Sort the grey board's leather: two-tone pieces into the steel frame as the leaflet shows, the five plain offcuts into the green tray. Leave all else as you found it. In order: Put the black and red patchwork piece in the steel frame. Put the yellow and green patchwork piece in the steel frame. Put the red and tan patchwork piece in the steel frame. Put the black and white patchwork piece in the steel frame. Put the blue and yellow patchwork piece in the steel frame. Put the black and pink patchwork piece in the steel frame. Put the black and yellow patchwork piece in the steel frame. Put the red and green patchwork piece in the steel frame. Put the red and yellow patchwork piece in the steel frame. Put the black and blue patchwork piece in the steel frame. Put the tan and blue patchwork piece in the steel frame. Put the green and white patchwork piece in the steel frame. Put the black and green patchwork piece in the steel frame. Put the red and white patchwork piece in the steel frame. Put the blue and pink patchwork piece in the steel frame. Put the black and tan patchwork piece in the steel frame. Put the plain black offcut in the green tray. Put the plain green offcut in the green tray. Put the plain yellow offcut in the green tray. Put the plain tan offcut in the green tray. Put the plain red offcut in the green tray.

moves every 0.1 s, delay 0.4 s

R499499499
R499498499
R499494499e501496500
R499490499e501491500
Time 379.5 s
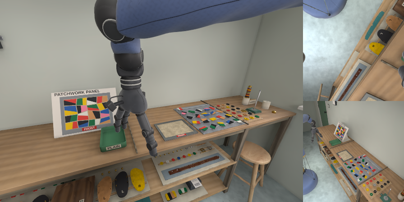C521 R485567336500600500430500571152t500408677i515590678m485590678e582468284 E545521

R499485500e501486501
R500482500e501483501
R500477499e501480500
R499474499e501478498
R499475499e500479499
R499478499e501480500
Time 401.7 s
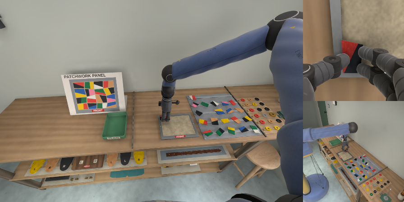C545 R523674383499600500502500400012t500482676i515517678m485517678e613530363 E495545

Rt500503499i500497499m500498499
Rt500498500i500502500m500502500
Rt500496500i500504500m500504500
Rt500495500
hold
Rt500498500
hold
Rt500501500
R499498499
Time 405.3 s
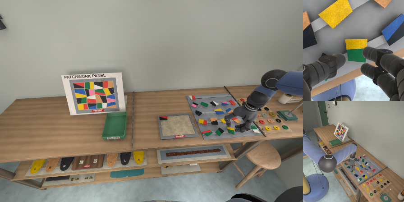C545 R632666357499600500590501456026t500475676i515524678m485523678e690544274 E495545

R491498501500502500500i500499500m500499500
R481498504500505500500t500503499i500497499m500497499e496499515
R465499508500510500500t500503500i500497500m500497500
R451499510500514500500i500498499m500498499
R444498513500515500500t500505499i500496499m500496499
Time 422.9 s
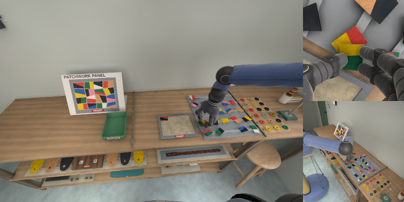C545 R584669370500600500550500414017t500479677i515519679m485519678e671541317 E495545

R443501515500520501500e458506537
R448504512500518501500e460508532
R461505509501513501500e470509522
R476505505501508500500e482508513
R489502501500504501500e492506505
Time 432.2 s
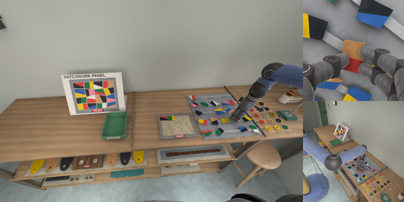C545 R647669379500600500420500439016t500481677i515519678m485520678e687549285 E495545

R436498505500476500500e477495542
R437498505499477501500e475495542
R436499504499477501500e473494542
R436499504500477500500e470497542
R436498504500477500500e467497542
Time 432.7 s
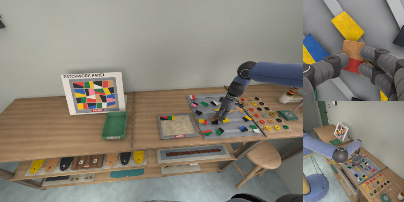C545 R616669381501600500451501413016t500481677i515519678m485520678e679544303 E495545

R439501504500478501500e465499540
R445504504500480501500e466500536
R460505502500485501500
R475504501500491500500
R488501500500496500500
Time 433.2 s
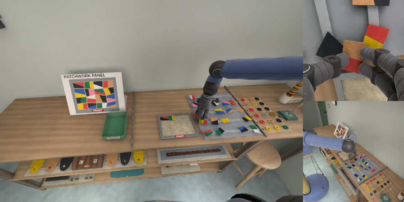C545 R582669384501600500493500400016t500481677i515519678m485520678e662541328 E495545

R496499499500499501500
hold
hold
R499500499
R499502499501500499500
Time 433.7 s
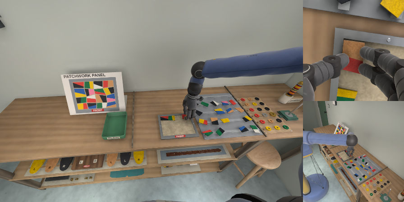C545 R563672386501600499517499402016t500481677i515519678m485520678e649541341 E495545

R499502499
R499501499
R499501499
R499501499
hold
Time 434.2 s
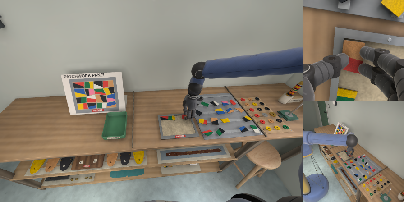C545 R563672386501600500517500401016t500481677i515519678m485520678e649542341 E495545

R500499499
R500499500
R501498501
R501498501
hold
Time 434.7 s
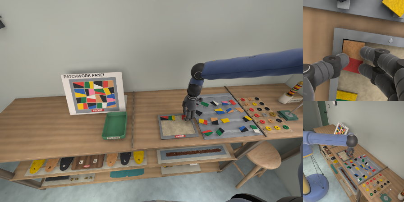C545 R563674386501600500517500401016t500481677i515519678m485520678e649542341 E495545

hold
Rt500508497i500493498m500494498
Rt500503498i500497499m500497499
Rt500497500i500501500m500501500
Rt500495500i500502500m500502500
Ri500503500
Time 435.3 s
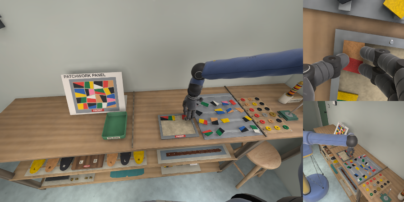C545 R564674386501600500517500401016t500481677i515519678m485520678e650542341 E495545

Ri500502500
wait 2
R499495499
R499491499
R503486501t500494500i500506500m500506500
R510483504500498500500
R522483510499495500500m500506500e512491488
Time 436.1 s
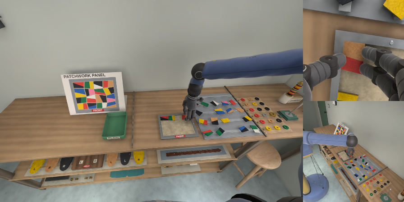C545 R564674386501600500517500401023t500477677i515522678m485521678e649542341 E495545

R536486517500493500500e515492484
R547491523500492500500e521496479
R552496525500490500500e519499480
R553497526500490500500
R553498526501490499500
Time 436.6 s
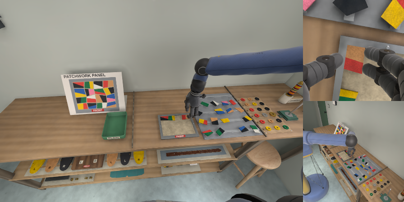C545 R569667389501600500521500402033t500471677i515527678m485527678e653539338 E495545

R552498525501490499500
R554498526501490499500e507501492
R552498525501490500500e504499495
R550498524501491500500e502499497
R541498520501493499500
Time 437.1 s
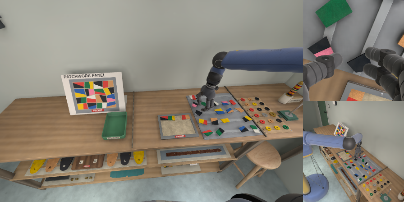C545 R597665403500600500538500407035t500471677i515528678m485528678e662538327 E495545

R526498513501495499500
R514498507501497499500
hold
R500498499
hold
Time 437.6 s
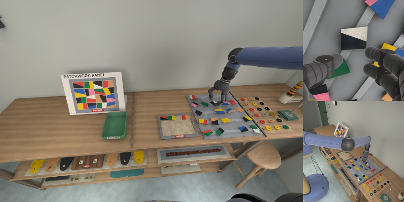C545 R624665416499600500553500415035t500471677i515528678m485528678e664537324 E495545

hold
R500504499
R500510499
R500513499
R500512499
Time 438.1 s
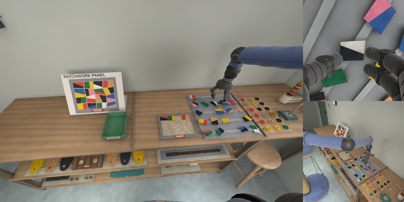C545 R628665418500600500556500417035t500471677i515528678m485528678e665537324 E495545

R500509499
R499505499
R499501499
R499499499
Rt500504500i500495500m500496500
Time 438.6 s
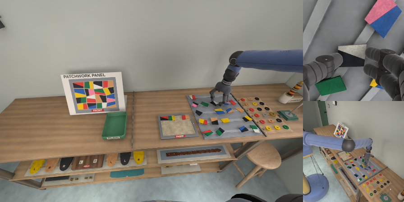C545 R629671418500600500556500417035t500471677i515528678m485528678e664539325 E495545

Rt500505500i500494500m500495500
Rt500505500m500495500
Rt500501500i500499500m500499500
Rt500504499i500497499m500498499
Rt500506498i500495498m500497499
Rt500507497m500496498
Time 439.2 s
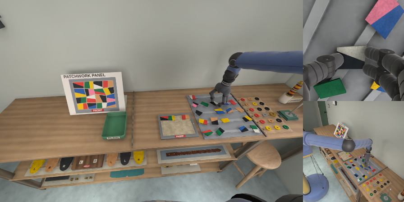C545 R629673418500600500556500417031t500473677i515525679m485526678e664540325 E495545

Rt500507497i500495498
Rt500508497m500495498
Rt500509497i500494498
hold
R499497499
R499492499
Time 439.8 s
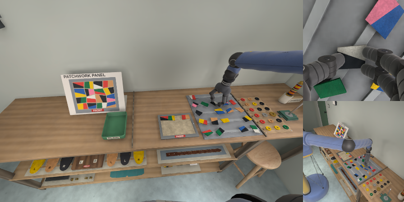C545 R629673419500600500556500417027t500474676i515523678m485524677e664540325 E495545

R498487498500501500500
R492488496500505500500
R484494493500511500500
R472498488500521500500e497502504
R461499482499530500500
R456498480499534500500
R455499480500535500500
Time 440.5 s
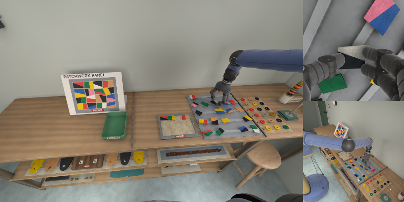C545 R627669418500600500553500415026t500474676i515523678m485524677e664539324 E495545

R455498480500535500500
R455499480500535501500e492506510
R455498481500535501500
R454498480499535501500
R454499480499535501500
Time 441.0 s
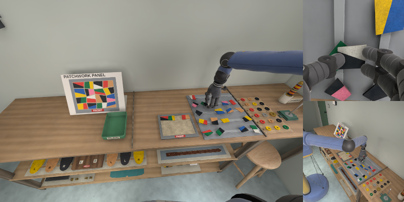C545 R608669409501600500501500400026t500474676i515523678m485524677e663541326 E495545

R454499480500535500500e487506515
R455499480500535500500e484504517
R455498481500535501500
R455499480499536501500
R456502479499535500500
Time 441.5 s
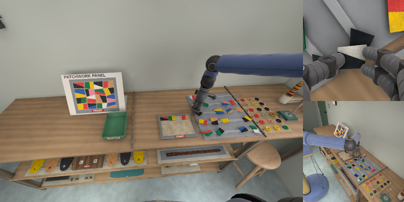C545 R583670399501600500439501421026t500474676i515523678m485524677e658545333 E495545

R458504481500533500500e478507519
R467506486500525501500
R479504491500515501500e485491511
R491501495500507500500
hold
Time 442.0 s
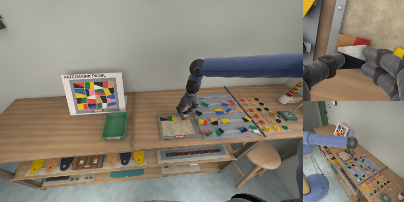C545 R559671388501600500403501477026t500474676i515523678m485524677e648549343 E495545

hold
hold
R498500499499500501500
R497502500
R498502500
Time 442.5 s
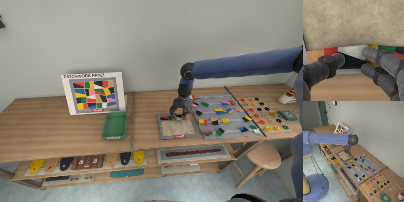C545 R549672384502600500400502503026t500474676i515523678m485524677e641546348 E495545

hold
R499500499
R499502499
hold
hold
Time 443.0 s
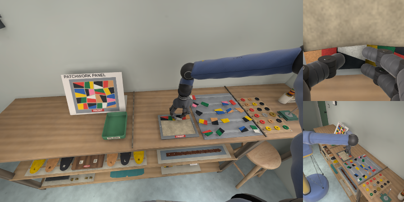C545 R549673384501600499400501503026t500474676i515523678m485524677e641547349 E495545

R499498500
R499498501
hold
hold
Rt500508498i500495499
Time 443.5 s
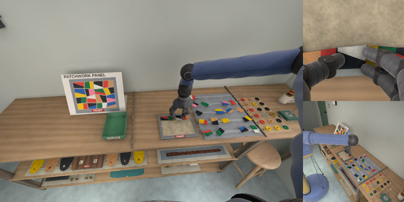C545 R549674384501600499400501503026t500474676i515523678m485524677e641548349 E495545

Rt500503499i500499500m500499500
Rt500498500i500504500m500503500
Rt500496500i500505500m500505500
Rt500495500i500506500m500505500
Ri500503500
Rt500499500
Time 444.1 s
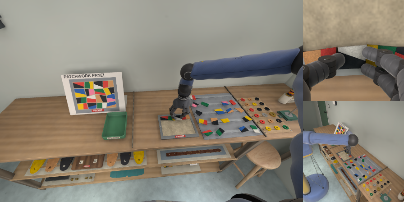C545 R549674385501600499400501503026t500474676i515523678m485524677e640548349 E495545

hold
R499496499
R499491499
R504486499500502499500t500501500i500499500
R511483501500505499500t500504499i500497499m500497499
R523483503500511500500t500501500i500499500m500499500
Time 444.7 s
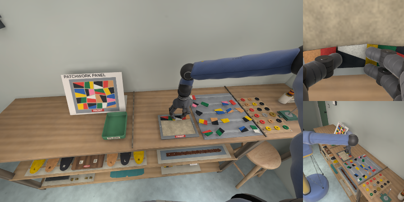C545 R549674385501600499400501503036t500470676i515528678m485529678e641548349 E495545

R539486505500518500500t500504499i500497499m500497500e530495475
R551490507500523500500t500498501i500501501m500500501e535498469
R554494509500525500500e534501468
R555498509500526500500e533504467
R556499509501526500500e530504467
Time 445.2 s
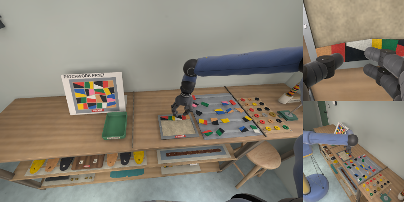C545 R554668386501600499401501512032t500473676i515527677m485528677e645545345 E495545

R557499508501526499500e528503468
R557498508500526499500
R556498508500526500500
R557499508501526500500
R556498508501525499500e517503475
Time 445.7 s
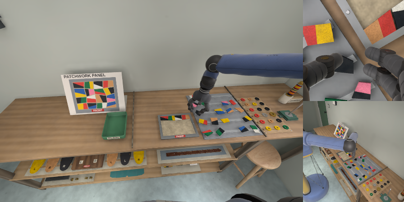C545 R584665391500600499417500556034t500471677i515528678m485528678e663544327 E495545

R552498508500524499500e513501481
R542497507500520499500e508503487
R529498504500514499500e506502491
R515499502501507499500
R505498501
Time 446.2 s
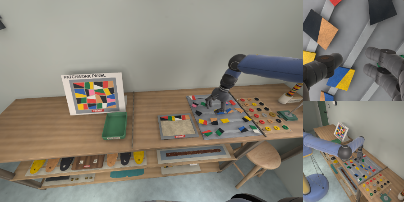C545 R615666396499600500454500589034t500471677i515528678m485528678e674547312 E495545

hold
R498498499500500500500
hold
hold
R499504499
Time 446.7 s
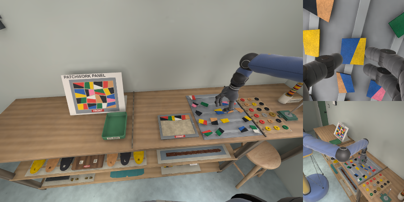C545 R629666398500600500475500597034t500471677i515528678m485528678e677548307 E495545

R499510499
R498513500
R498512500
R499509499
R499505498
R499501499
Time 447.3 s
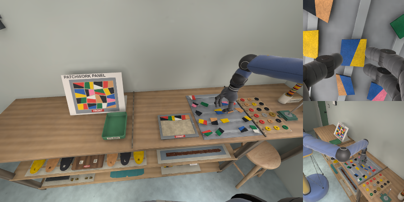C545 R629669398500600500475500597034t500471677i515528678m485528678e677549307 E495545

hold
Rt500505500i500495500m500496500
Rm500495500
Rt500505500i500494500
Rt500505500i500500499m500501500
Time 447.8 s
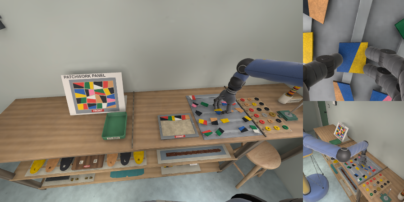C545 R629674399500600500475500597034t500471677i515528678m485528678e676550308 E495545

Rt500502499i500498499m500499499
Rt500505498i500496499m500496499
Rt500508497i500492498m500493498
Rt500510497i500491498m500492498
hold
